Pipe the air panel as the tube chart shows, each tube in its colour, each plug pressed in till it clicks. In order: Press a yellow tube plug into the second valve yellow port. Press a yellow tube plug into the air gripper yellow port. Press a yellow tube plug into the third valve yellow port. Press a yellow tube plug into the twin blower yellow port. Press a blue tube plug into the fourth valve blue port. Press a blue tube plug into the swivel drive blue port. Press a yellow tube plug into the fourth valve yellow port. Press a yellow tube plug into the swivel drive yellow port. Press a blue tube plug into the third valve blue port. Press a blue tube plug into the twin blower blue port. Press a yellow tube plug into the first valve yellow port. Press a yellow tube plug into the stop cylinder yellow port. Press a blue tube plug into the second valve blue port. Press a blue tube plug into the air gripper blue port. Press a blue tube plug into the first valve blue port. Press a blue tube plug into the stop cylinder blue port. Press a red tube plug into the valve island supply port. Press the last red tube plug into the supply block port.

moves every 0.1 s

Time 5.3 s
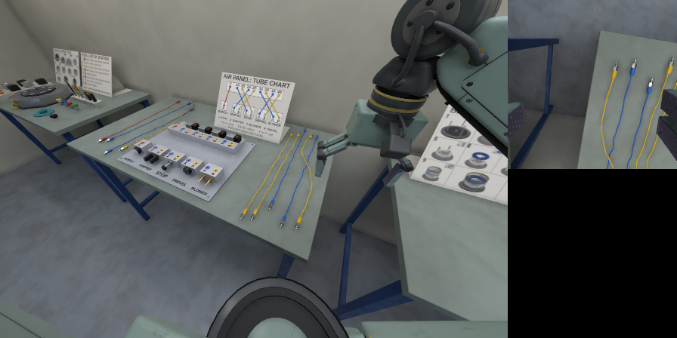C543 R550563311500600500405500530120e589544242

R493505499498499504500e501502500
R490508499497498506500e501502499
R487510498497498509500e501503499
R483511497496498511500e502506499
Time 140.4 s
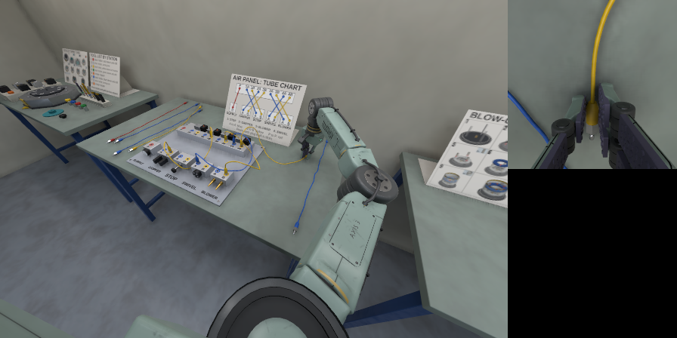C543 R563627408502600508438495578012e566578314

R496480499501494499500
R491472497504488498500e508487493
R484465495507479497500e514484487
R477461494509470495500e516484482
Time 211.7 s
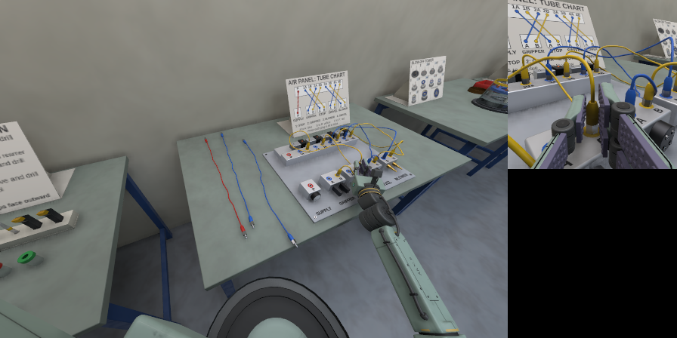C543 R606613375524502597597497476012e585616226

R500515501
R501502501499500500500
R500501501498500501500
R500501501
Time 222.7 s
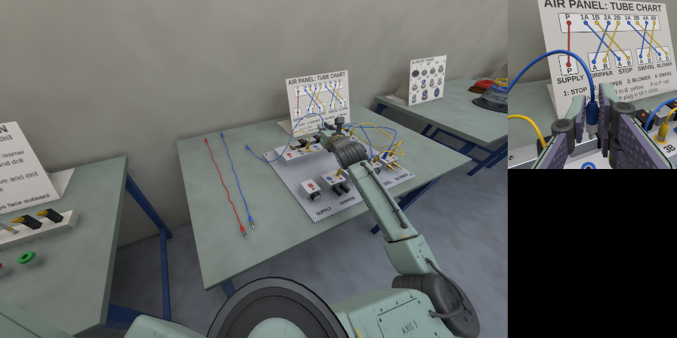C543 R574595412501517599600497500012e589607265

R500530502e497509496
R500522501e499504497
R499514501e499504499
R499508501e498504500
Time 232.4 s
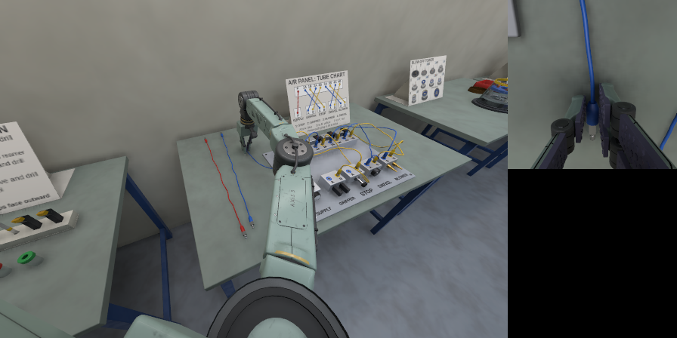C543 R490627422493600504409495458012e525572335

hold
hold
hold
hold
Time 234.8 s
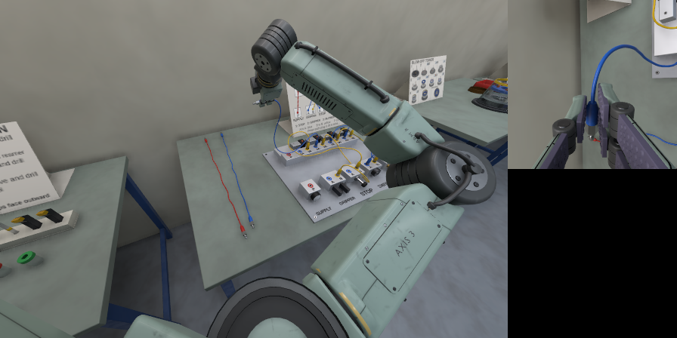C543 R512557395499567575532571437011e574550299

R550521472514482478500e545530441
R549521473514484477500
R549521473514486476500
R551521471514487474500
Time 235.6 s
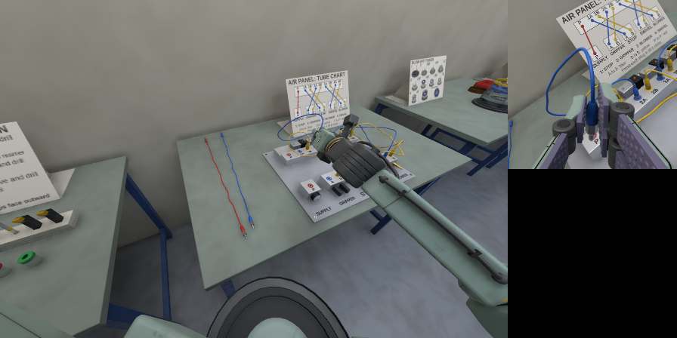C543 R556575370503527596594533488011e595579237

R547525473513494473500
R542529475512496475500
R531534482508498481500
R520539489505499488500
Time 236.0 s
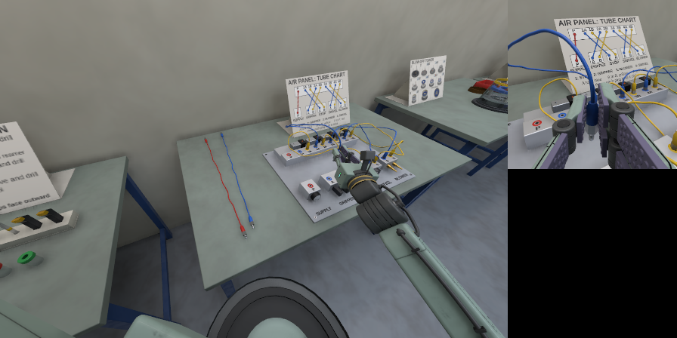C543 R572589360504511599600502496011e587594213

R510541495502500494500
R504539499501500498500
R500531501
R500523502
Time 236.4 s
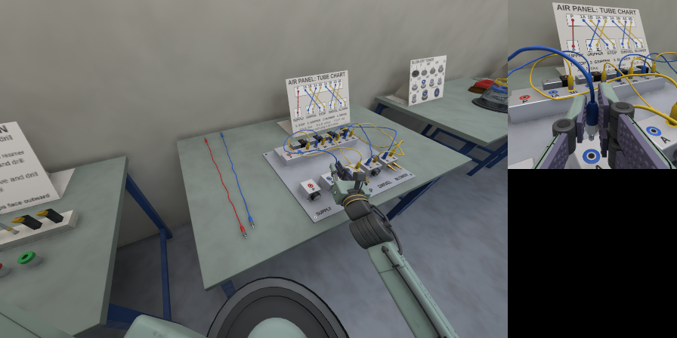C543 R573603360504508600600499496011e582607209

R500514502
R500509501
hold
R500501500
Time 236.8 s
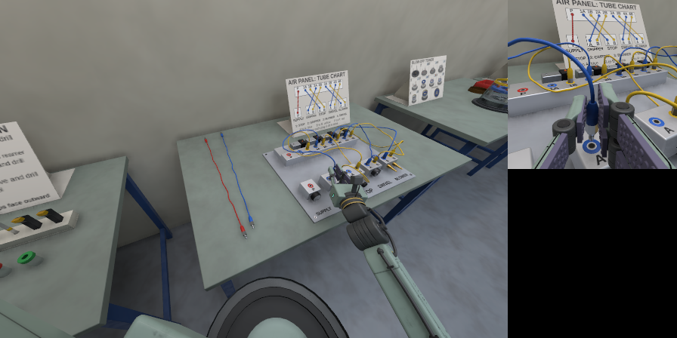C543 R573607360504509600600499496011e581610210

hold
hold
hold
R500502500
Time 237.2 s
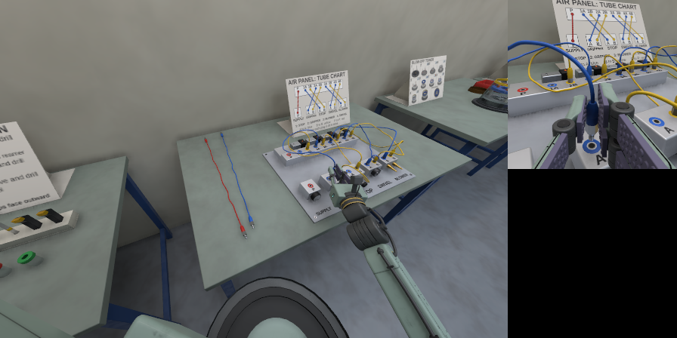C543 R573607360504509600600499496011e581610210

R500504500
R500505500
R500505500
R500505500
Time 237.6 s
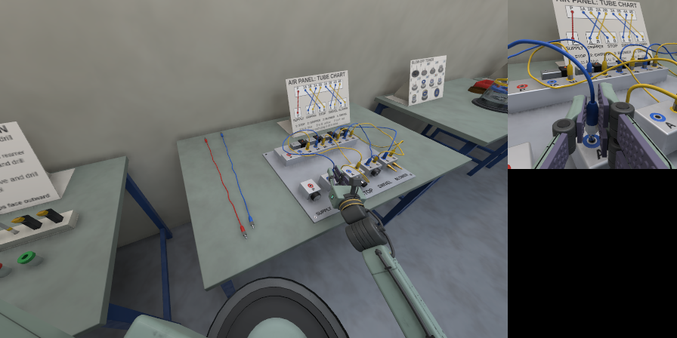C543 R573609360504509600600499496011e580612209

R500506500
R500506500
R500507500
R500508500
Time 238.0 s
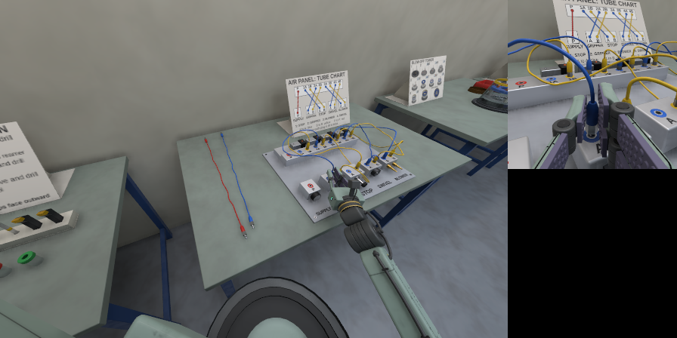C543 R573611360504508600600498496011e579614209

R500508500e497506500
R500510500
R500511500
R500511500
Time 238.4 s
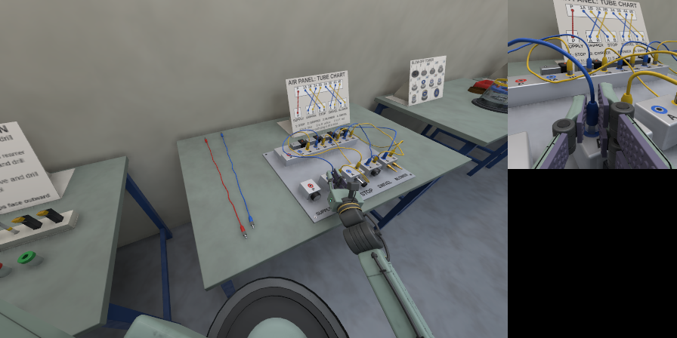C543 R573612360504507600600498496011e578617209

R500512501
R500501501500500500500
R500500501498500501500
hold
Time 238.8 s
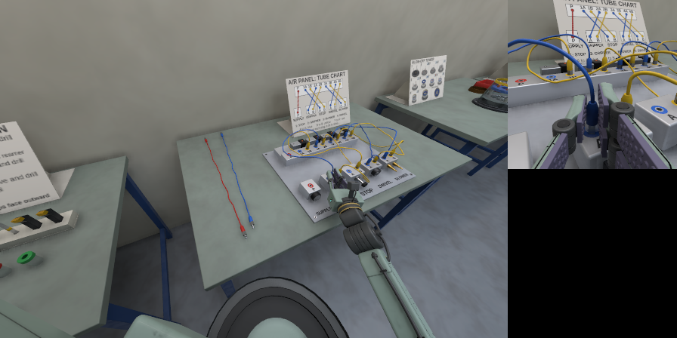C543 R573612360504508600600498496011e578616209

hold
R500500500500500500500
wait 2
R500498500499500500500
R500497500
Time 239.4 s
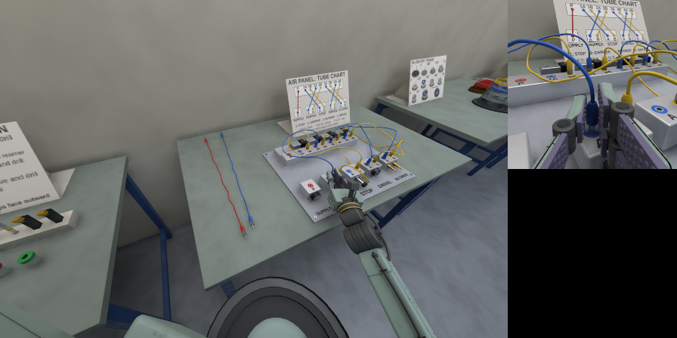C543 R573612360504508600600498496011e579615209

hold
R500497500500500500500
hold
hold
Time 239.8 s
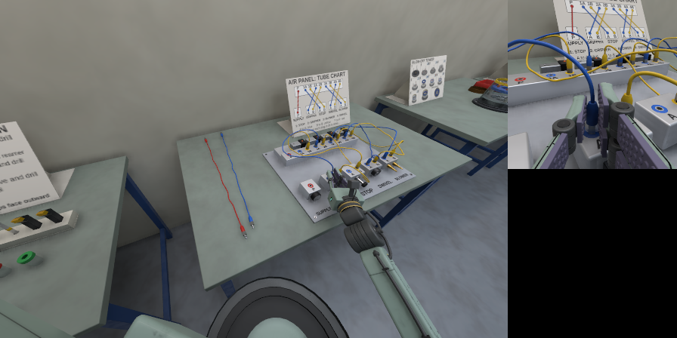C543 R573612360504510599600499496011e580613209

R500498499
R500499499501500500514
R500500499501500500511
hold
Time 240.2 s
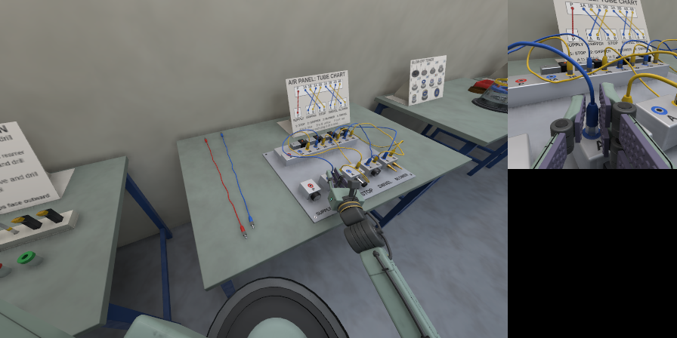C543 R573612360504509600600498496017e579614209

hold
hold
R500499498
R500497495
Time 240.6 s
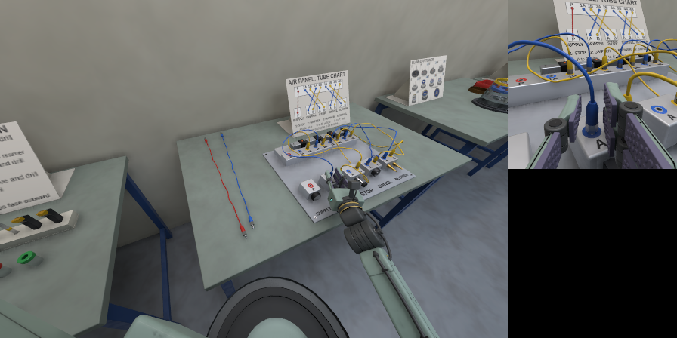C543 R573612360504509600600499496022e579614209

R500493489497500500500
R499489484492500500500
R499483480485500501500e515431486
R500480478480500501504e513408489
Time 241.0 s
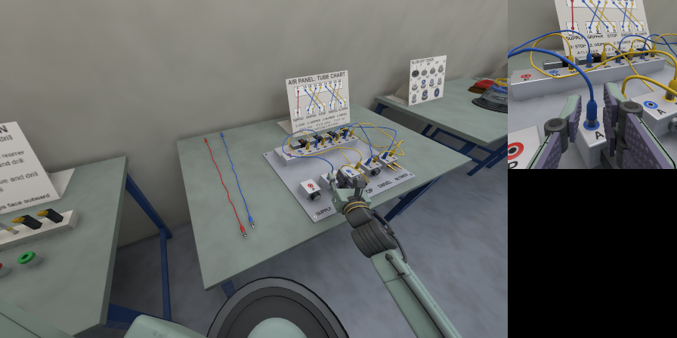C543 R573607353504520598600499496022e582597204

R499476480478499500500e506393496
R499474483478499499500e495392502
R496470485478499498500e485400507
R490466486478499496500e485429510
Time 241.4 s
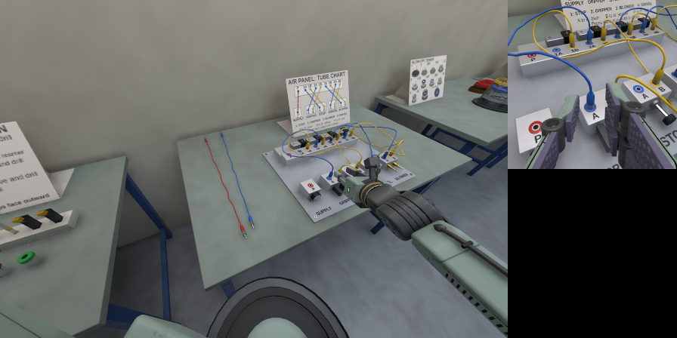C543 R573596345504551586600496497026e581553203

R479468487477498495500e494462515
R464475488477496495500e506483525
R454486489478496495500e514492537
R447497490478496495500e518494550
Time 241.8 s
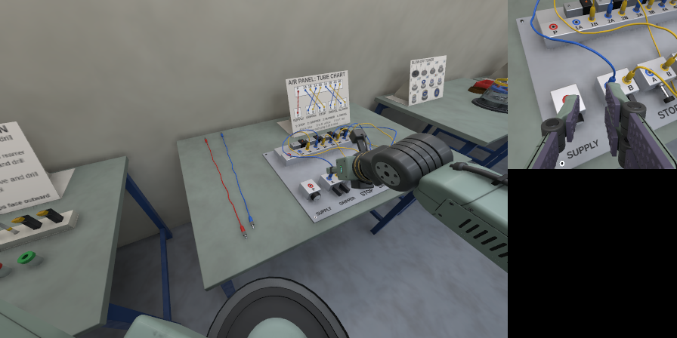C543 R559586340506576565599489504026e581542213

R444506491479496495500e519497563
R442512492479495496500e519503576
R439515491478495496500e515508590
R438518491478495497500e505510599
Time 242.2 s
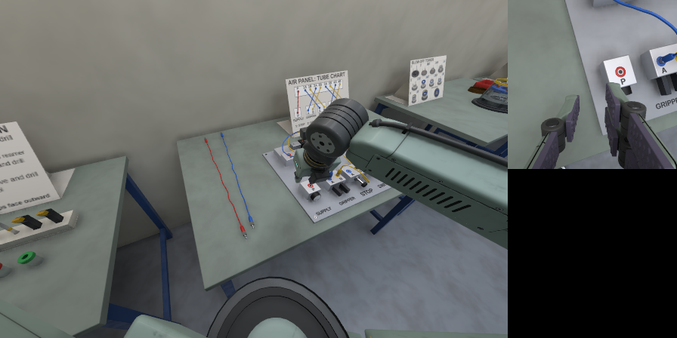C543 R534590335508592539598485515026e589542244

R439519492478495498500e493511599
R439519492477495498500e479503593
R442520491478495498500e469494579
R449524492481495499500e468495563
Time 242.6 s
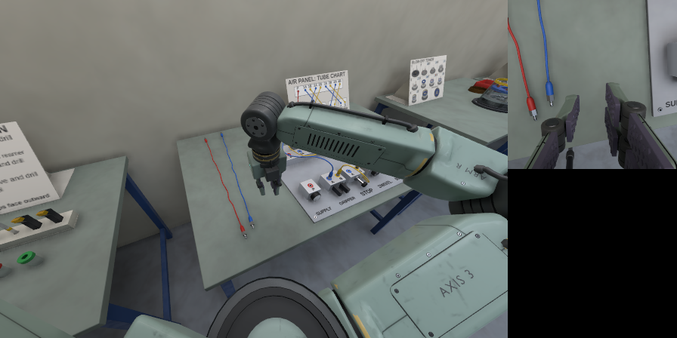C543 R508598331510599508596488527026e581543283

R461526494486496500500e475503547
R474528496491497501500e483509532
R486526498495499501500e492510518
R494519499
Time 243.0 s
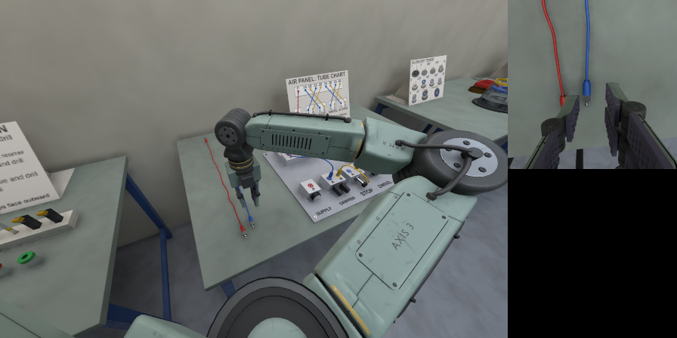C543 R496609329511599492594492532026e572545298

R498512500
hold
hold
hold
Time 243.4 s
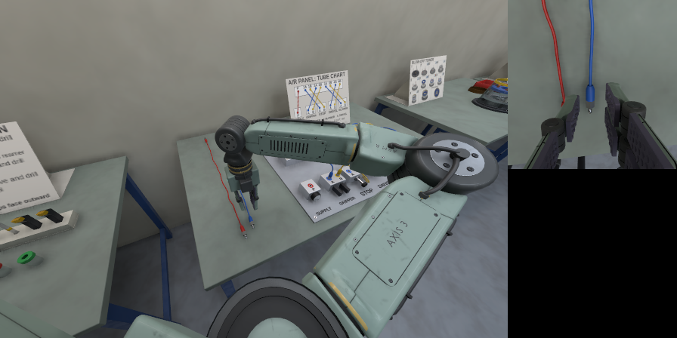C543 R495612329510599492594493532026e572547299

hold
R502513497
R503525495
R503531495499500500500e504512502
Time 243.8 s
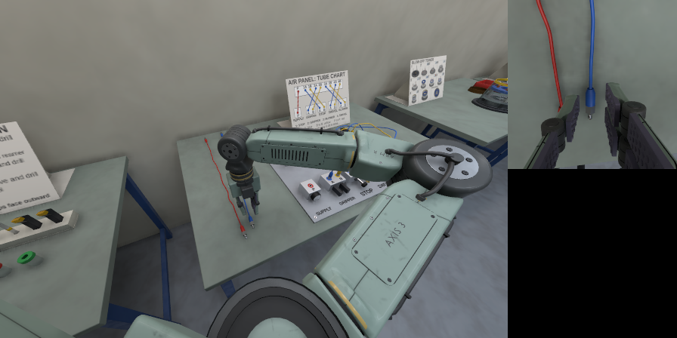C543 R496619328510599492594493532026e573549299

R501530497e502512504
R501521499e501509503
R500512500e501505502
R500505500
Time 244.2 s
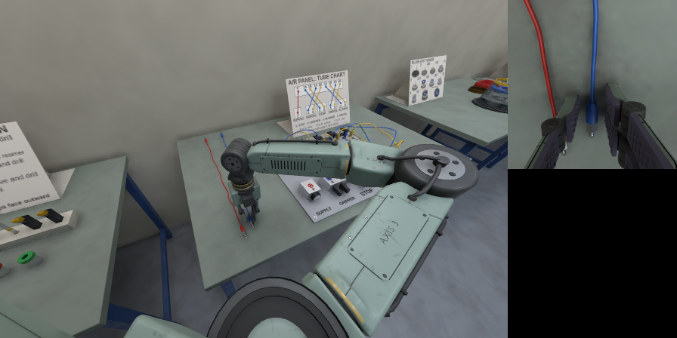C543 R496627327510599492594493532026e574553301

hold
hold
R500502500500500500474
hold
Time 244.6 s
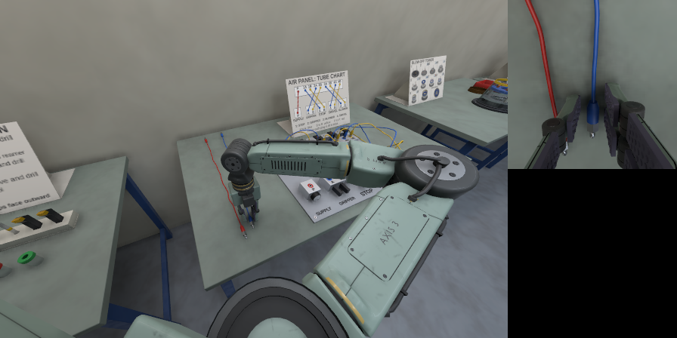C543 R496627327509599492595494532022e574553301

R501502500
hold
hold
hold
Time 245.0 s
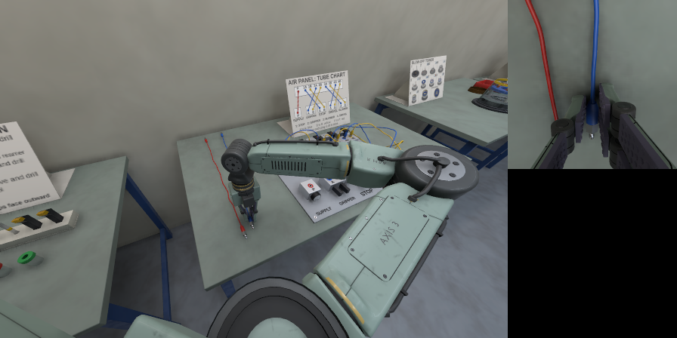C543 R496627327509599492595494532013e574554301

hold
hold
hold
hold
R501496500
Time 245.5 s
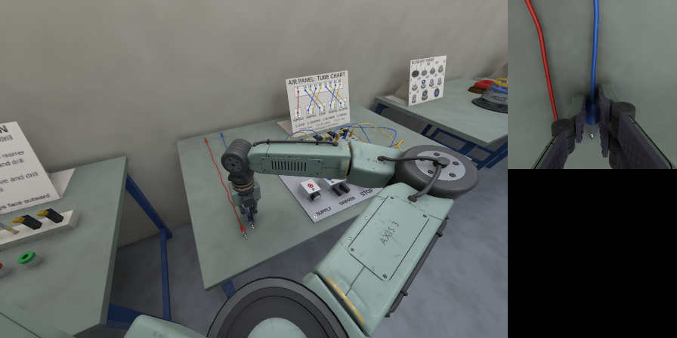C543 R496627327510599492595494532012e574554301

R501490500
R503480500502500501500
R508470500504500501500e508485481
R516457499508500501500e515480467
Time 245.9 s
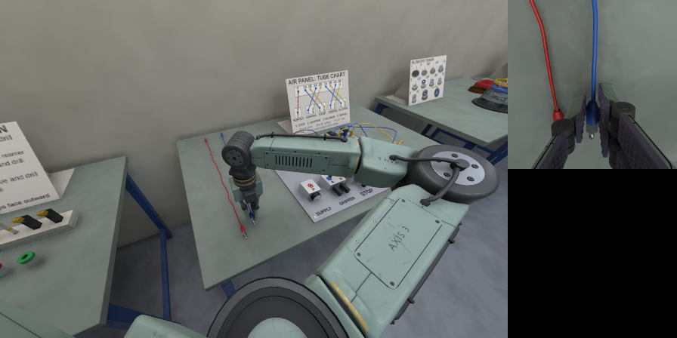C543 R498619327509599495595493532012e576550296

R523448498512501502500e520482455
R529445498514502503500e523489446
R532444499515502503500e522496444
R534445502516501503500e519503447
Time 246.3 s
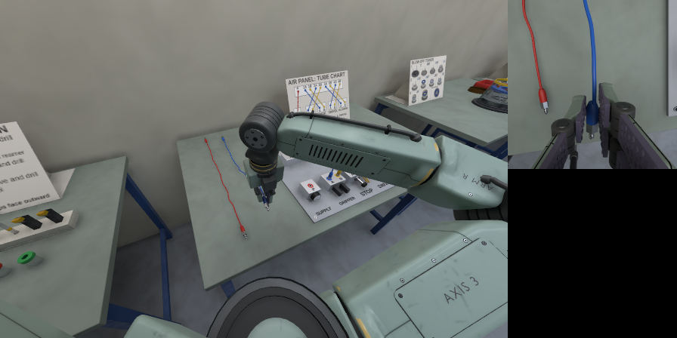C543 R509596326505599515596491528012e585545274

R534445505516501502500e516507452
R536446508516502503500e512511459
R537447511516502503500e510514465
R537451511515501503500e508515471
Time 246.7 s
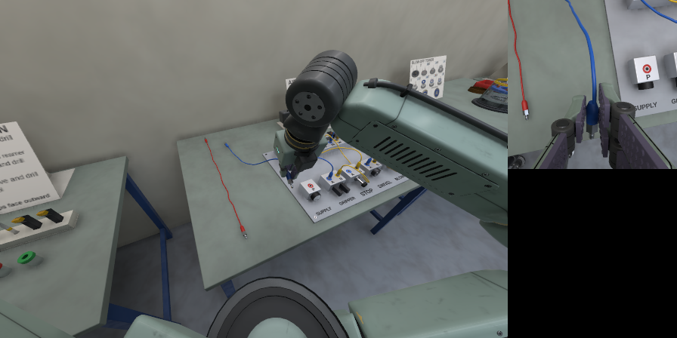C543 R524573329501592538596489524012e591550256

R537454512516502504500e507517475
R532465516518502504500e507522481
R525480524519502504500e507528488
R518498538520501505500e508539497
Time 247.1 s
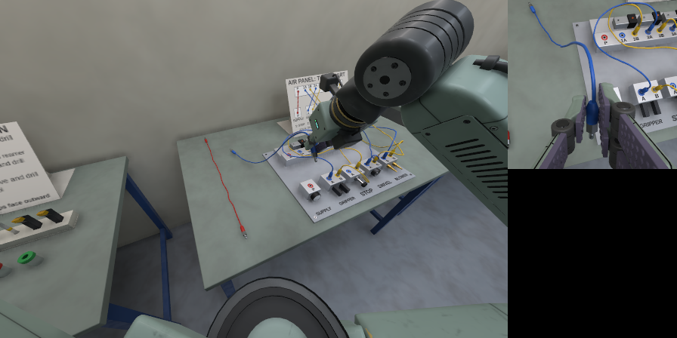C543 R538558336497580560598489519012e594559248

R514513550522501506500e507549505
R512522557521501506500e505553510
R511524559520501506500
R512524560518501505500
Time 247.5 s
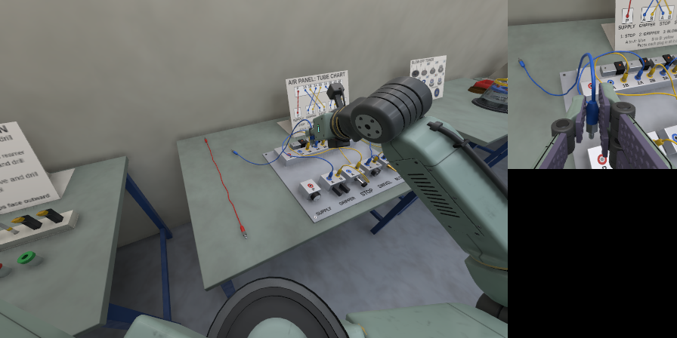C543 R543565359492559580599493515012e596580252

R512524560518500505500
R513525560518500505500e489553520
R513525558517500506500e486550518
R512527556516500505500
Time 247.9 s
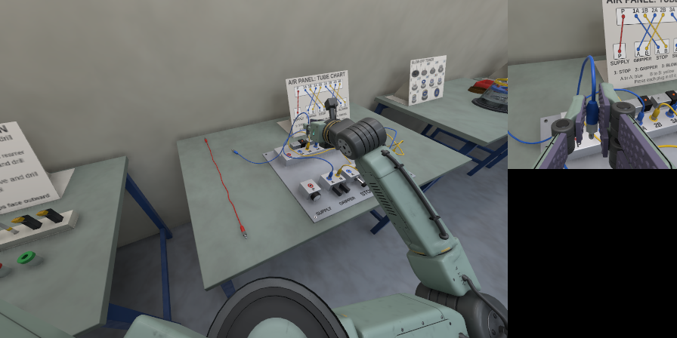C543 R549575385488537592599497514012e592601260

R511530549514500504500e485538513
R508536538511500504500e492520502
R505540527509500503500e498507495
R502542515e501503491
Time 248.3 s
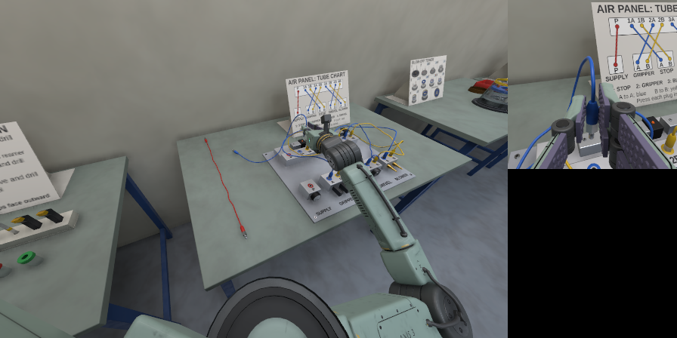C543 R553589402486520597599500514012e588610262

R500543507e500503491
R499536503500500501500e498506493
R499525501
R499517501
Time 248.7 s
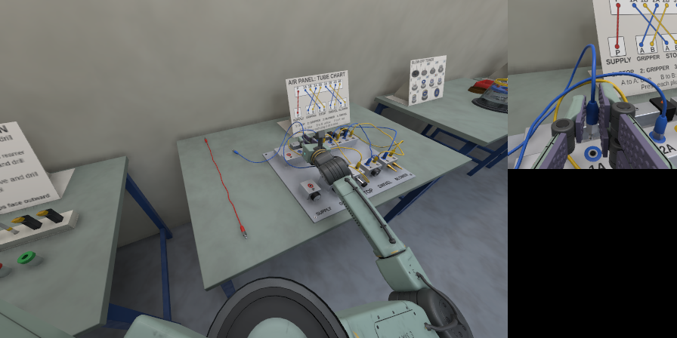C543 R553603404486518597599501514012e587613260

R499510501e501499499
hold
hold
hold
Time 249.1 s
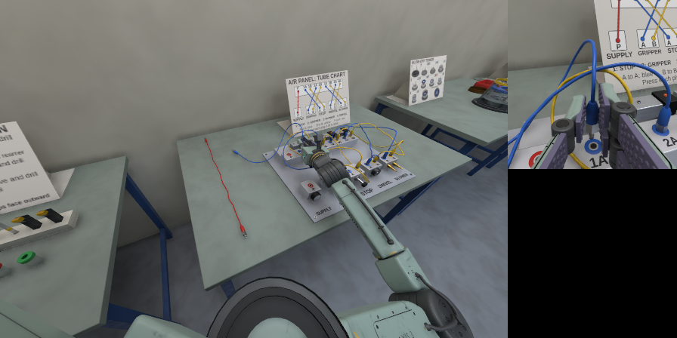C543 R553606404486518597599501514012e588613259

hold
hold
hold
R500501500
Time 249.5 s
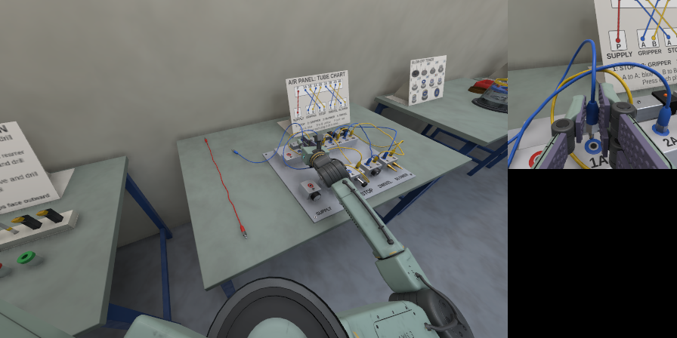C543 R553606404486518597599501514012e588613259

R501503499
R502505499
R501505499
R500506500
